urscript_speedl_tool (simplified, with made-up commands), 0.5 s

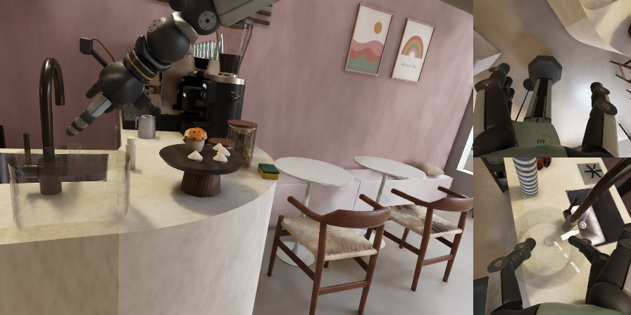R -291 123 542, -69 72 -1, -20 -18 96, 54, tips 0 -37 145, 23 102 129, 0 35 147, -23 103 129. L -102 -75 263, 0 100 0, 38 0 92, 126, tips 0 76 145, 23 -74 147, 0 -74 147, -23 -74 147. Camera 322, 4 28 96, 99 -13 0

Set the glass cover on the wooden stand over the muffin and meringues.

right: speedl(in_tool([-0.032, -0.011, 0.061, 0.00, 0.00, 0.00]), a=5)
right: rq_move(170)
right: set_thumb([0.000, 0.013, 0.000])
right: set_index([0.000, 0.000, 0.000])
right: set_middle([0.000, -0.015, 0.000])
right: set_ring([0.000, 0.000, 0.000])
left: speedl(in_tool([0.000, 0.000, 0.000, 0.00, 0.00, 0.00]), a=5)
left: rq_move(0)
left: set_thumb([0.000, 0.000, 0.000])
left: set_index([0.000, 0.000, 0.000])
left: set_middle([0.000, 0.000, 0.000])
left: set_ring([0.000, 0.000, 0.000])
